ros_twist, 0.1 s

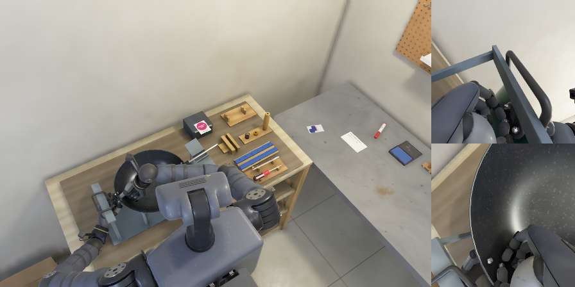R 531 109 166, 3 86 -52, 42 -48 -77, 3, tips 17 34 106, 18 59 107, 7 43 72, -10 41 63, -22 39 57. L 534 110 165, 0 -93 37, -100 1 0, 0, tips 18 -37 107, 19 -55 108, 7 -44 68, -10 -41 60, -22 -41 55. Base. Camera -295 183 1478, 52 -34 -78, -52 -85 2

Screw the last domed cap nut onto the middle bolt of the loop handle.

right_twist: {linear: {x: 0.000, y: 0.000, z: 0.000}, angular: {x: 0.00, y: 0.00, z: 0.00}}
right_gripper: {position: 0.003}
right_thumb: {thumb_x: 0.000, thumb_y: 0.000, thumb_z: 0.000}
right_index: {index_x: 0.000, index_y: 0.000, index_z: 0.000}
right_middle: {middle_x: 0.000, middle_y: 0.000, middle_z: 0.000}
right_ring: {ring_x: 0.000, ring_y: 0.000, ring_z: 0.000}
right_little: {little_x: 0.000, little_y: 0.000, little_z: 0.000}
left_twist: {linear: {x: 0.000, y: 0.000, z: 0.000}, angular: {x: 0.00, y: 0.00, z: 0.00}}
left_gripper: {position: 0.000}
left_thumb: {thumb_x: 0.000, thumb_y: 0.000, thumb_z: 0.000}
left_index: {index_x: 0.000, index_y: 0.000, index_z: 0.000}
left_middle: {middle_x: 0.000, middle_y: 0.000, middle_z: 0.000}
left_ring: {ring_x: 0.000, ring_y: 0.000, ring_z: 0.000}
left_little: {little_x: 0.000, little_y: 0.000, little_z: 0.000}
cmd_vel: {linear: {x: 0.000, y: 0.000}, angular: {z: 0.00}}
